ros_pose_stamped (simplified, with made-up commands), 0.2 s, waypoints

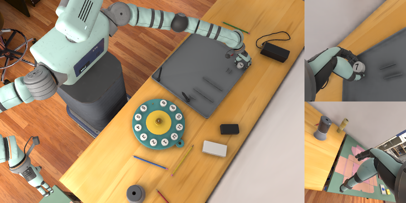R 361 -481 263, 1 0 -100, 94 -34 1, 81, tips 13 -10 103, 18 89 104, 3 90 105. L 674 569 18, 1 -1 -100, -95 -30 0, 32, tips 13 -16 104, 20 -61 105, 6 -61 105. Base. Camera 718 -310 1198, -23 31 -92, 79 61 1
right_pose: {position: {x: 0.3610, y: -0.4806, z: 0.2628}, orientation: {x: 0.818, y: 0.576, z: 0.004, w: 0.001}}
right_gripper: {position: 0.0806}
right_thumb: {thumb_x: 0.0126, thumb_y: -0.0104, thumb_z: 0.1033}
right_index: {index_x: 0.0178, index_y: 0.0890, index_z: 0.1043}
right_middle: {middle_x: 0.0034, middle_y: 0.0896, middle_z: 0.1053}
left_pose: {position: {x: 0.6735, y: 0.5694, z: 0.0184}, orientation: {x: 0.806, y: -0.593, z: 0.004, w: 0.001}}
left_gripper: {position: 0.0322}
left_thumb: {thumb_x: 0.0132, thumb_y: -0.0165, thumb_z: 0.1043}
left_index: {index_x: 0.0199, index_y: -0.0611, index_z: 0.1050}
left_middle: {middle_x: 0.0057, middle_y: -0.0614, middle_z: 0.1051}
base: {forward: 0.0000, left: 0.0000, turn_left: 0.000}

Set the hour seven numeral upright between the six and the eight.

right_pose: {position: {x: 0.3611, y: -0.4807, z: 0.2626}, orientation: {x: 0.818, y: 0.576, z: 0.004, w: 0.000}}
left_pose: {position: {x: 0.6736, y: 0.5694, z: 0.0181}, orientation: {x: 0.806, y: -0.593, z: 0.004, w: 0.001}}
left_gripper: {position: 0.0137}
left_thumb: {thumb_x: 0.0137, thumb_y: -0.0323, thumb_z: 0.1008}
left_index: {index_x: 0.0189, index_y: -0.0552, index_z: 0.1040}
left_middle: {middle_x: 0.0047, middle_y: -0.0544, middle_z: 0.1030}
base: {forward: -0.0001, left: 0.0000, turn_left: 0.000}
